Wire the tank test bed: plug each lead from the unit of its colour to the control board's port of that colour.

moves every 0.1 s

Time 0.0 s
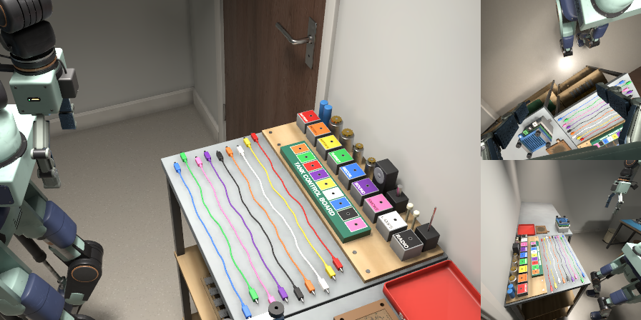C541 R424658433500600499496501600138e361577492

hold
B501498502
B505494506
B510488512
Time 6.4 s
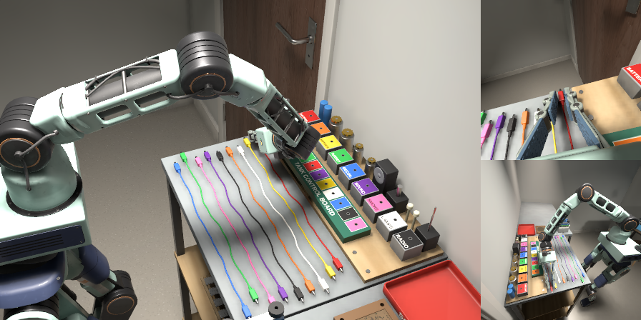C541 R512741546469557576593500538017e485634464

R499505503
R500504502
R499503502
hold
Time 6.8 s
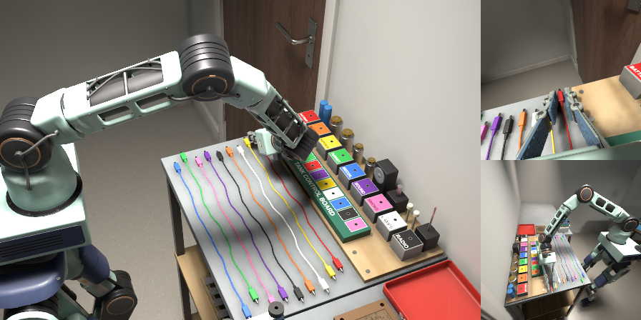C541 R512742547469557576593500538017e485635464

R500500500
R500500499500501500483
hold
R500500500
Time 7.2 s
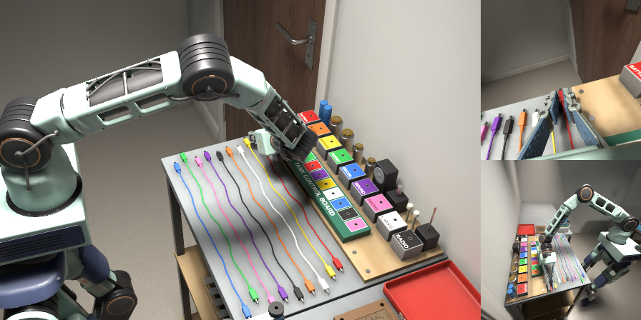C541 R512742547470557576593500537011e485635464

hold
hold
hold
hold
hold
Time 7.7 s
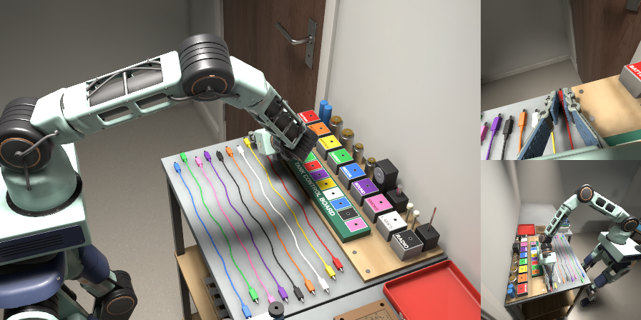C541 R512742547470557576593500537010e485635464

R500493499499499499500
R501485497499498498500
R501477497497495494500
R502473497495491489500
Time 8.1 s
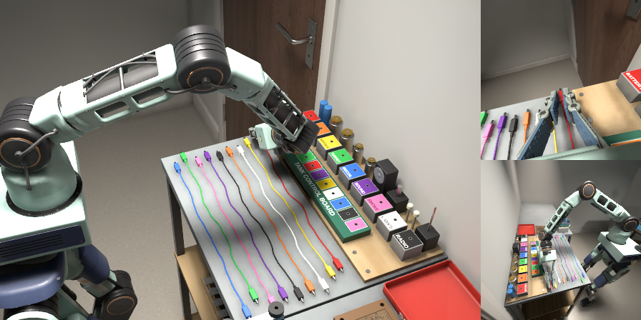C541 R512736546470560574592497540010e483629465

R501471497494489487500
R501472497494489487500
R501472496494489486500
R501473495494489486500
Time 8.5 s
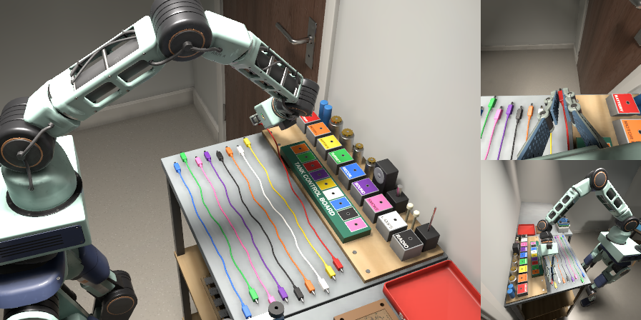C541 R513724544473572563581482555010e474615469

R501476491494489486500
R502479487494489487500
R503482483494489487500
R503486481493489486500
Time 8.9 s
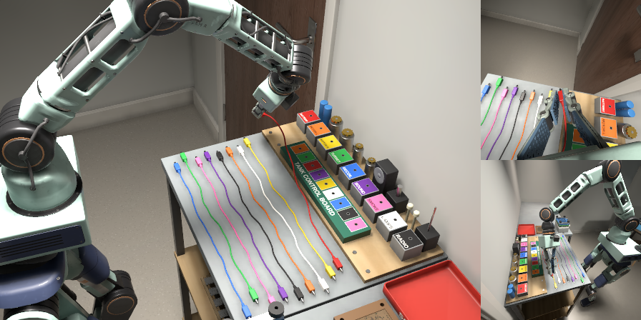C541 R514714539480583552566472570010e465605470

R503491480494489486500
R503493479494489486500
R503496478494490487500
R502498478493489486500
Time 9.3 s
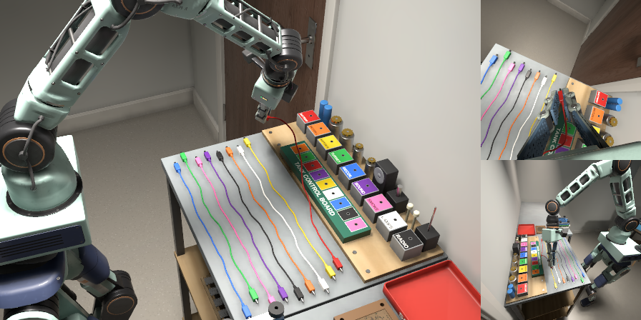C541 R515711529491590542547467582010e457597469

R502500478493489486500
R502501478494490487500
R502502478494489486500
R502503478494489486500
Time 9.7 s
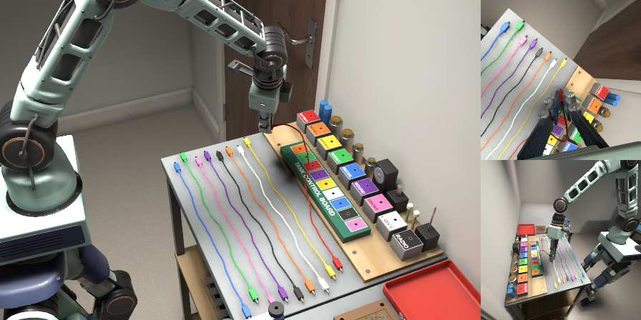C541 R516711520504594533525467591010e450592468

R503504478493490486500
R505504478493490486500
R506505480494489486500
R508506480494489486500
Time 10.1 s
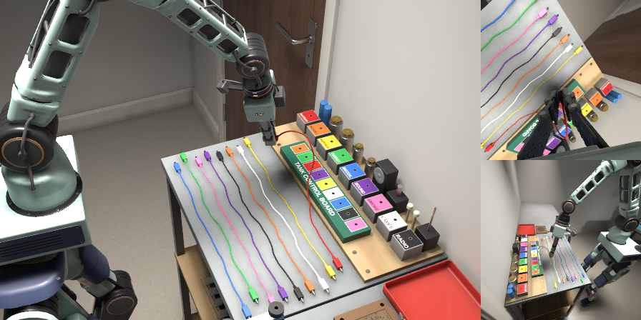C541 R519713510520594527503472596010e445588466

R511508484493489486500
R515509488493489486500
R517510496494490486500
R518511502494490486500
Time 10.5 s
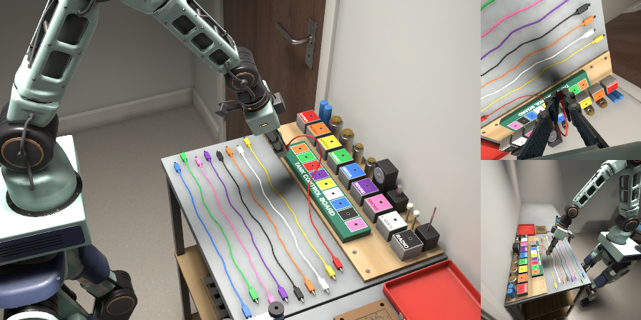C541 R525717506536591523482483597010e445589466

R517511507494490486500
R519510510494489486500
R522511510495491488500
R524511511496493490500
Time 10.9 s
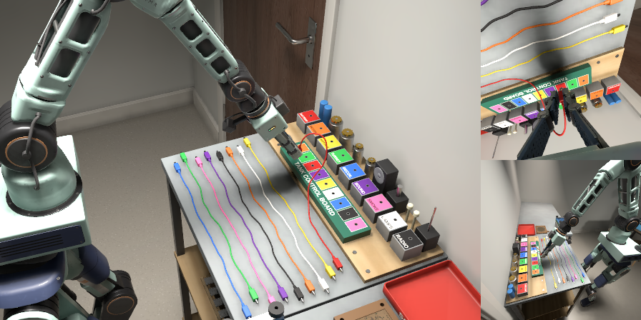C541 R533721509550584522465496594010e450593473

R521508510
R516505507499499498500
R511503504
R507502502
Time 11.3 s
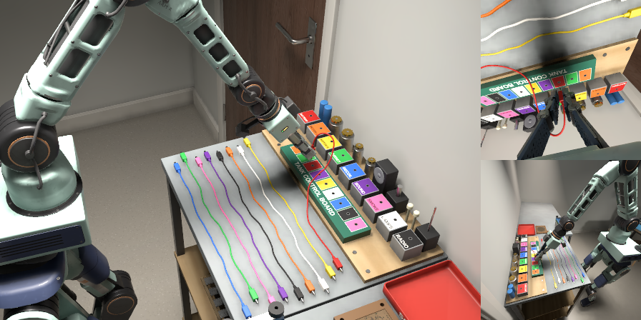C541 R541724513553582522462500592010e454597478

hold
hold
R500499500
hold
R500501500
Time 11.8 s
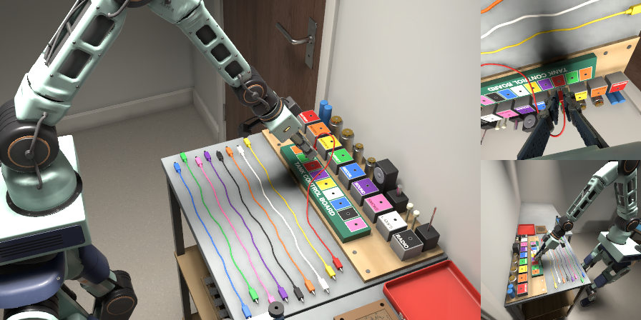C541 R542724513553582522462500592010e455597478

R500506500
R500510500
R501510500
R500509500
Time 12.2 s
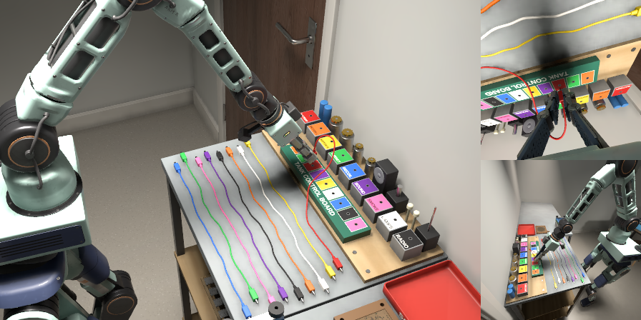C541 R542728513553582522462500592010e457599479

R500507500
R500505500
R500505500
R499506500500500501500
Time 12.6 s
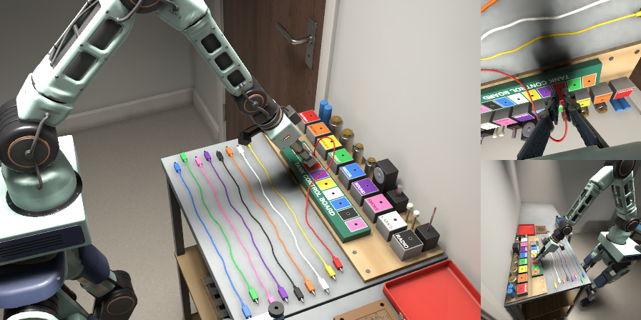C541 R542731513553582522462500592010e459601479

R499507500
R499509499
R498513499499500502500
R498517499
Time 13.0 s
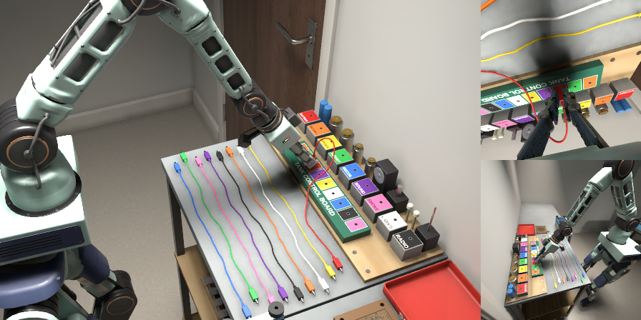C541 R542732513554581522462500592010e460602479

R498516499
hold
R498508499
R499503500500500502500
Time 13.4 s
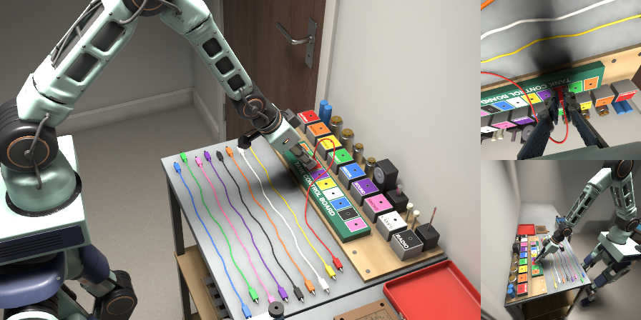C541 R542733513554581522462500592010e460603480

R499500500
R499498500500500501500
hold
hold
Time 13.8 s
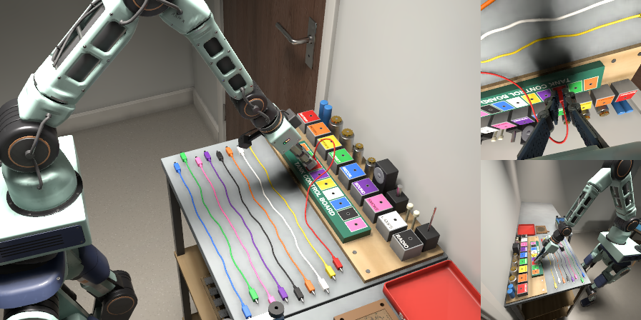C541 R542733513553582522462500592010e460602479

R499498500500500500510
R499498500500500500509
hold
hold
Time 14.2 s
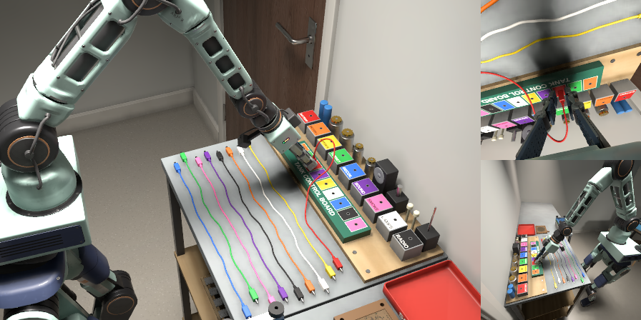C541 R542732513553582522462500592019e460602479

R499497499500500500497
R495492498
R490484496499499501500
R486477494496497502500
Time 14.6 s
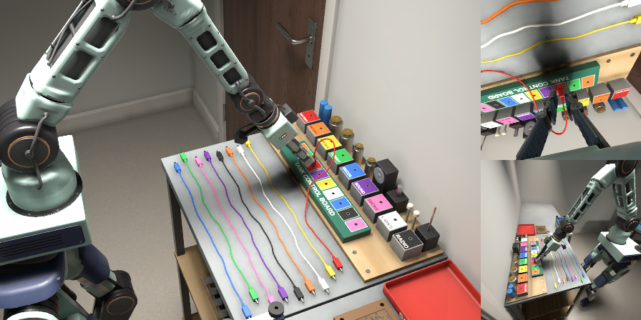C541 R539727511552583521461501592017e457599478

R484473492493495503500
R485475493489492504500
R488477491486490506500
R491479486485489507500
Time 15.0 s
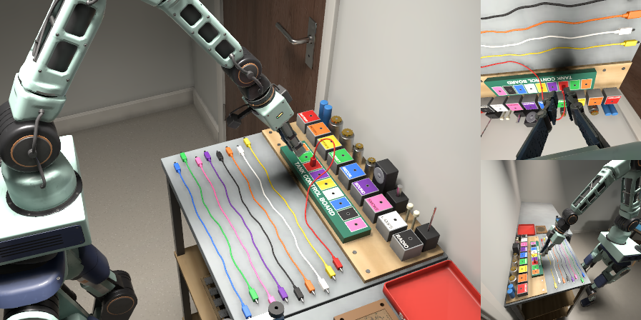C541 R532716508544589513449513585017e445591478

R494482481486489506500
R497485478486489506500
R500488477486489506500
R501491476486490506500
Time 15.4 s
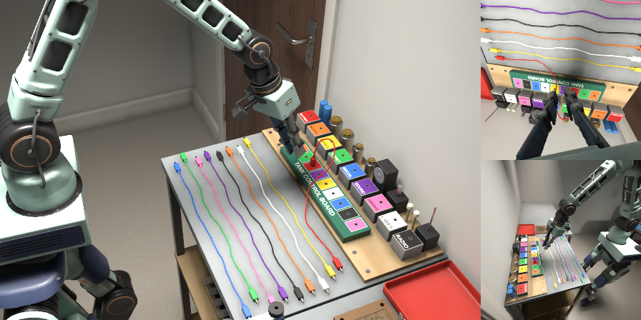C541 R531710498535594500434525571017e442589476

R502493475486490506500
R504495475486489506500
R505496475486489506500
R505497475486489506500
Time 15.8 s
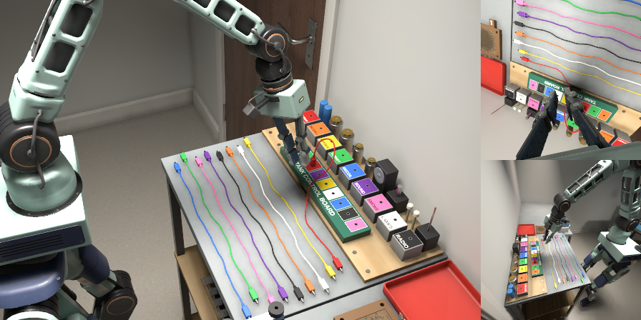C541 R533707486528595485421531553017e445590476

R505498476486490506500
R506499475486490506500
R507500475485489506500
R507500475486489505500
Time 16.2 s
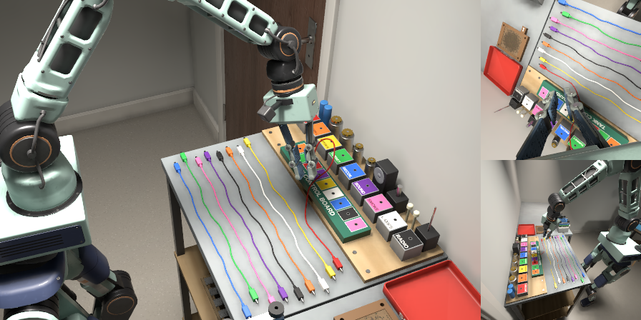C541 R536707475523592468411533532017e449593478

R506501476486489505500
R506503476486490506500
R506505477486490506500
R506507477486489506500
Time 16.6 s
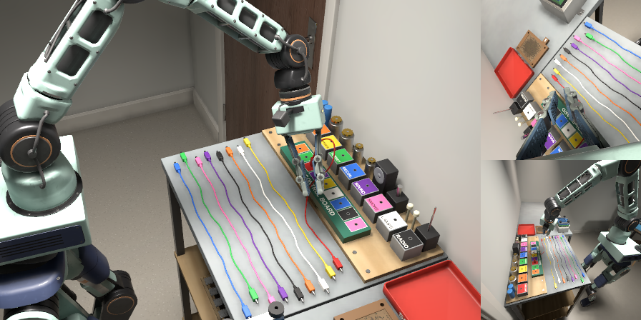C541 R539708465521586453405529511017e454597480

R505509478486489505500
R506511479486489505500
R506515482486489506500
R505519485486489506500
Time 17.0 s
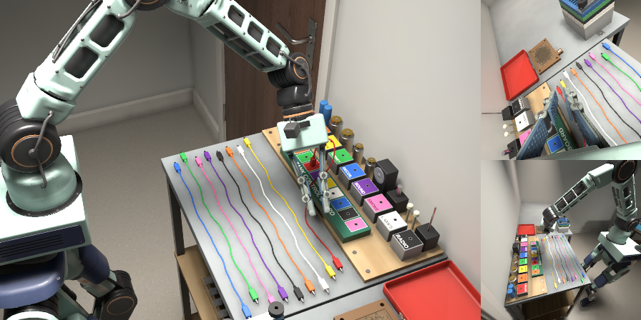C541 R541714456523576439403520489017e459603485

R504523489486489505500
R502525494486489505500
R502526497486489505500
R502526497486490505500
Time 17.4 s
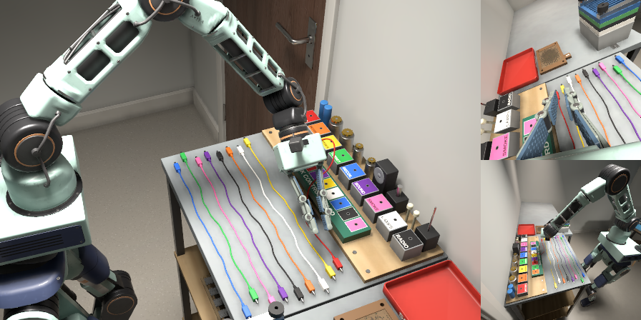C541 R543725454528564428405508470017e464614494

R502525497488491505500
R501520498493494503500
R500515498496497502500
R500509499
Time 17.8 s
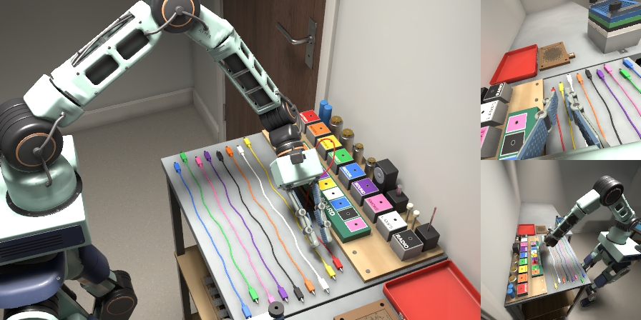C541 R543733453531557424407500462017e468623500

R501505500
hold
hold
hold
R503504487
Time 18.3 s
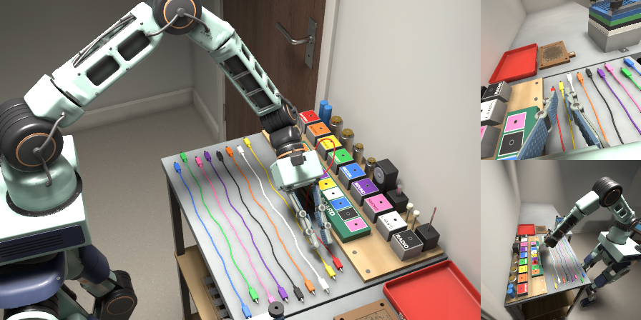C541 R543734453531557424407500462017e468625500

R507509475
R508511474
R506511481
R504510488
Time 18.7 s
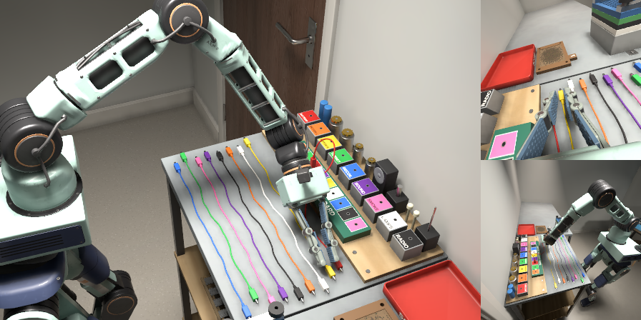C541 R547738443531557424407500462017e472628497

R502508493
R501505497
R500503499
R500502499
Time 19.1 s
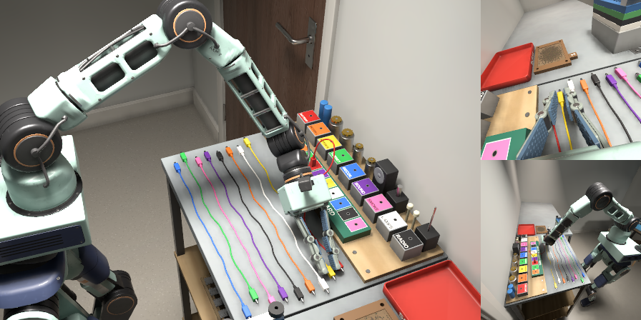C541 R547741441531557424407500462017e474630497

hold
R500500500
R500500500500500500483
hold
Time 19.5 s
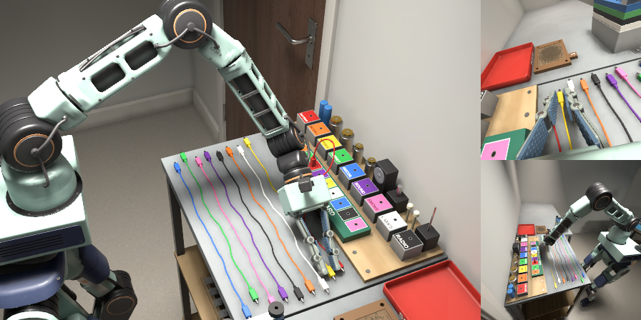C541 R547741441531557424407500462015e474630497

hold
hold
hold
hold
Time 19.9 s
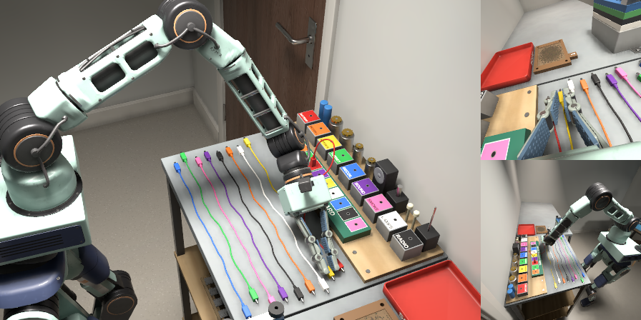C541 R547741441531557424407500462010e474630497

hold
hold
R499493502501501500500
R499485503502502499500
R499477504506505497500
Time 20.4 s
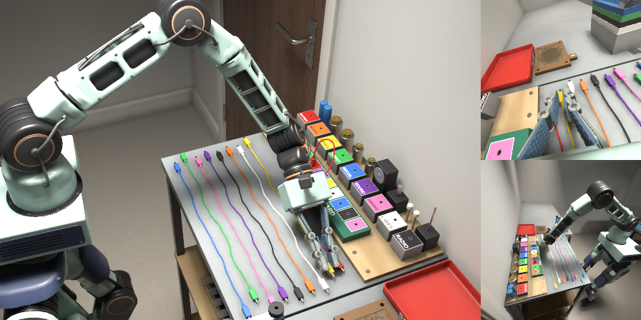C541 R547738441530558425407501464010e473628496

R500472505510508495500
R500470505513510495500
R499470505514511495500
R498471506514511494500
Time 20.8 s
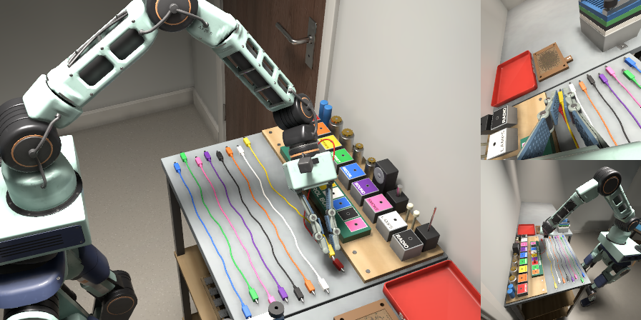C541 R547725444525569432403514478010e468614487

R497474509514511494500
R495477513514511494500
R493481516514511494500
R492486519514511494500
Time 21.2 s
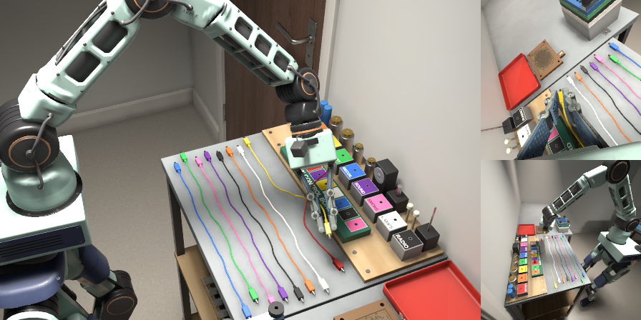C541 R544715449522580445403526498010e461603479

R491489520514511495500
R491493521514511495500
R490496520514511494500
R490498521514510494500
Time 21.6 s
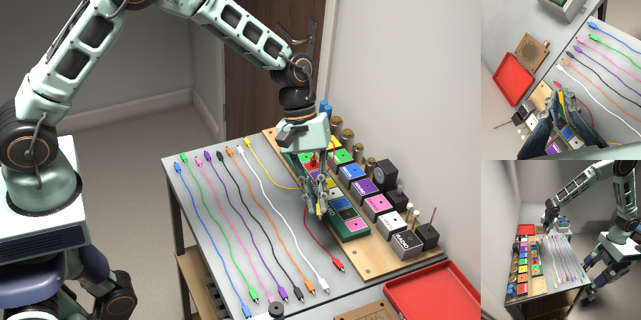C541 R540712458522589459408532521010e455597475

R489499522514511494500
R489501521514511495500
R490503520514510495500
R490503520514510494500
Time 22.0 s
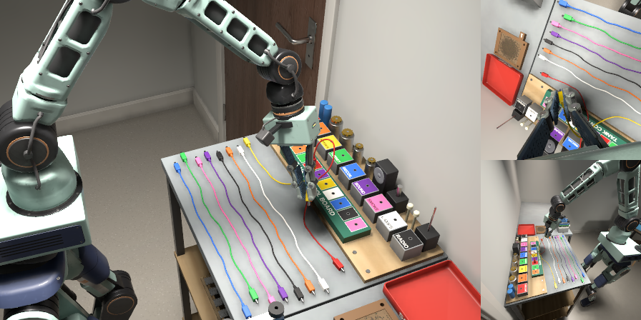C541 R535712467525594476416533542010e450593472

R490503521514511494500
R490504522514511494500
R492505521514511494500
R493506521514511494500
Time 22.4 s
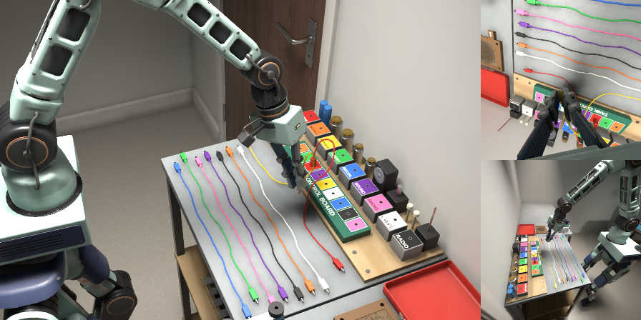C541 R531714477531595491427530562010e445589470

R495507521514510495500
R499508522515510495500
R503509521515511494500
R509510517514511494500
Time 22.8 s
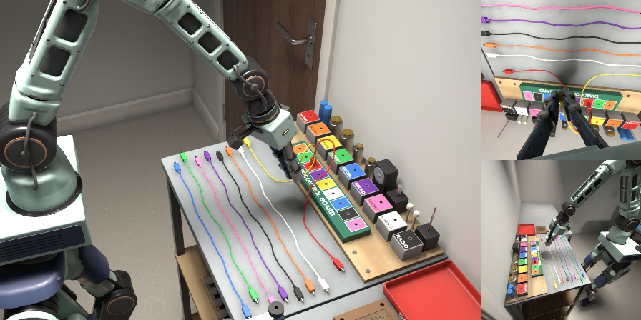C541 R530717486539592506441520578010e445589468

R515511513514510494500
R519511509514510494500
R521510507514510494500
R524510508512509494500
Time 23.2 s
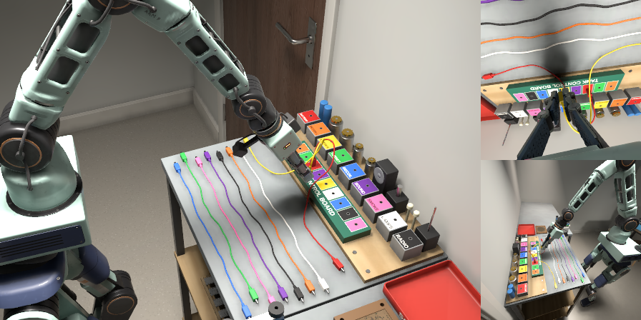C541 R538722491548586518456507589010e453593462

R526511509510507495500
R523509509
R517506507502501499500
R510502505
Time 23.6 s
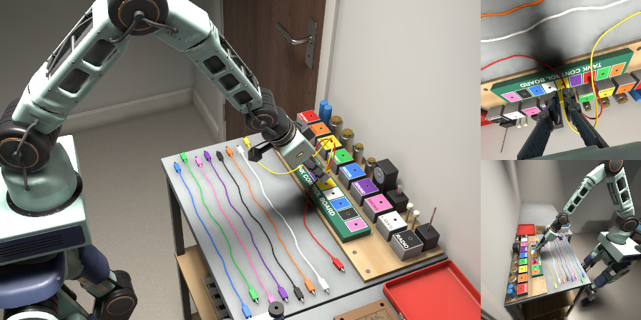C541 R548726494553582522462500592010e461599459

R506501503
R503501501
hold
hold
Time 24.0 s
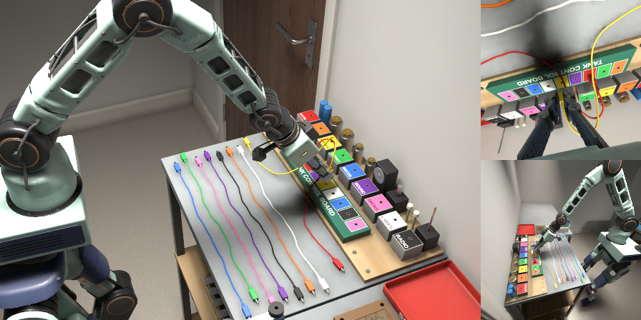C541 R549727495553582522462500592010e462600460

hold
R500505500
R500510500
R500510500
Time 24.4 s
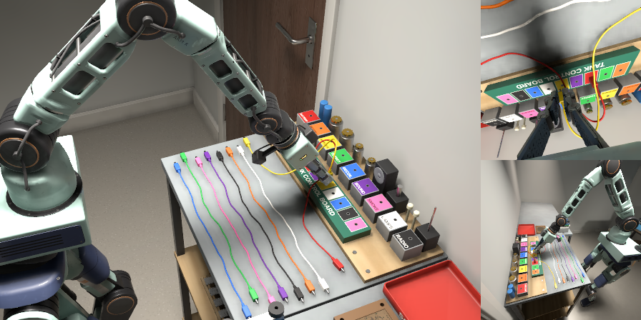C541 R549729495553582522462500592010e463602460

R499507501
R498504503
R497501505
R498500504
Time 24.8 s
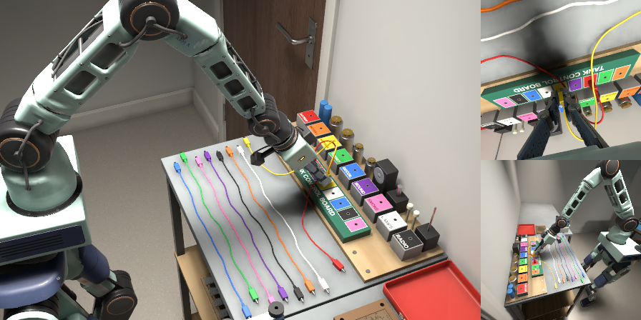C541 R548731496553582522462500592010e464603461

R499501502
R500503500
R500505500
R499507500500500501500
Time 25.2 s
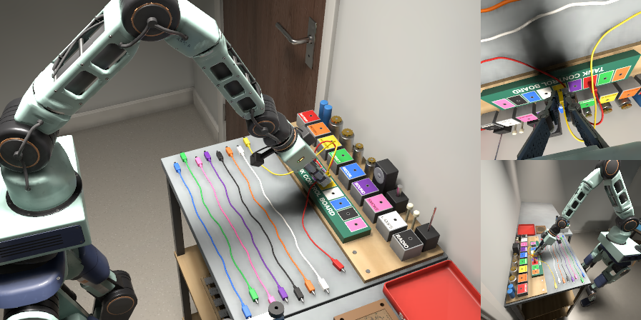C541 R549732497554581522462500592010e465603461

R498510500499500502500
R498514499
R498517499
R498516499499500503500
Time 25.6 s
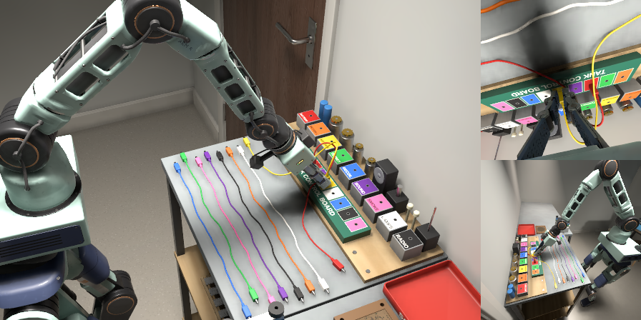C541 R548733497554581522462500592010e466604462

R498513499
R498509499499500502500
R499504499
R499502500
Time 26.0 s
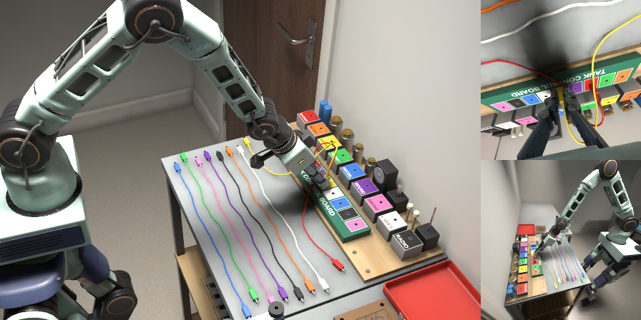C541 R549733497553582522462500592010e466604461

R499500500500500501500
R499499500500500500500
hold
hold
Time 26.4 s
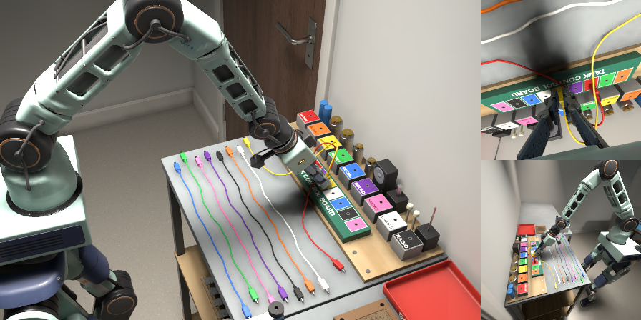C541 R549733497553582522462500592010e465604462

R499499500500500500510
R499499500500500499509
hold
hold
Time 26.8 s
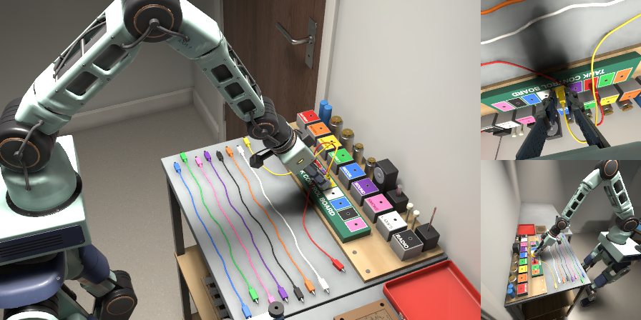C541 R548733497553582522462500592019e465604462

R499498499500500500497
R495493498
R491484496498499501500
R486477494496497502500
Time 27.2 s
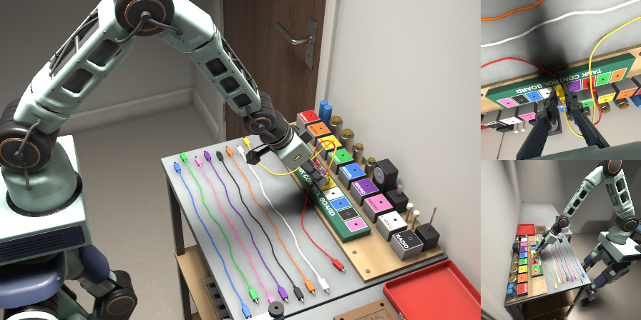C541 R545728495552582521461501592016e462601461

R484474493493494503500
R486475492489492505500
R489478492487490506500
R490480489486489506500
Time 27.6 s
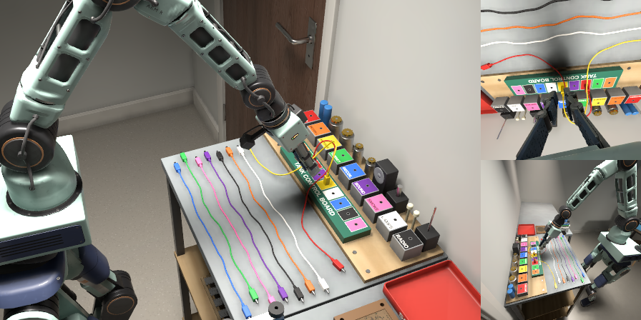C541 R539718492544589514449512585016e451593466

R491483484485489506500
R493484482485489506500
R494487480486489506500
R496490478486490506500
